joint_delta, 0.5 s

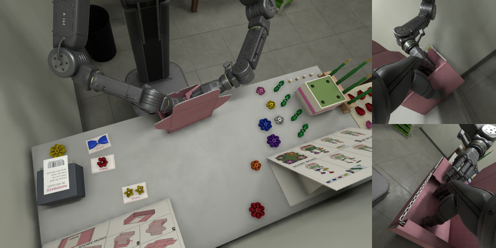R joints 42 31 -64 92 77 -62 -49, 445 -34 794, 0 0 -100, -6 100 0, 59, tips 12 4 105, 17 74 105, 3 76 105, -11 77 102, -23 77 91. L joints 33 42 -55 95 102 -53 -69, 434 74 821, 1 -34 -94, 1 94 -34, 54, tips 13 -11 105, 18 -77 106, 4 -77 105, -10 -82 102, -23 -76 91. Torso joints 733. Base. Camera 794 -175 1584, -32 19 -93, 34 94 7

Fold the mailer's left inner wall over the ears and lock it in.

R491498501485507510481501t501500500i500501500m500500501r500500500l500500500 L549504445515425496584477t500493500i499508500m500506500r500503500l500506500 B500500500
